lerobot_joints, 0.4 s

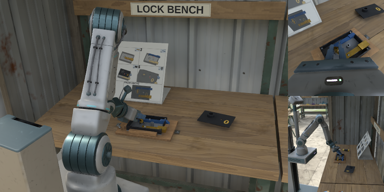R joints -14 36 17 133 -125 54 -20, 550 120 57, 78 -24 -58, -29 -96 0, 15. Torso joints 527. Base. Camera -497 -519 754, 77 46 -44, 49 -87 -5
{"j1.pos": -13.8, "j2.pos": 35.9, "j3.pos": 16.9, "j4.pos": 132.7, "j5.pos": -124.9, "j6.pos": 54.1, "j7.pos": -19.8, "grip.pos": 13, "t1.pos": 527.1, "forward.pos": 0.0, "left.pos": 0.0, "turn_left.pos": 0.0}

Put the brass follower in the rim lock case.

{"j1.pos": -13.9, "j2.pos": 37.2, "j3.pos": 16.8, "j4.pos": 132.6, "j5.pos": -125.8, "j6.pos": 55.0, "j7.pos": -18.7, "grip.pos": 0, "t1.pos": 527.1, "forward.pos": -0.2, "left.pos": 0.0, "turn_left.pos": 0.0}
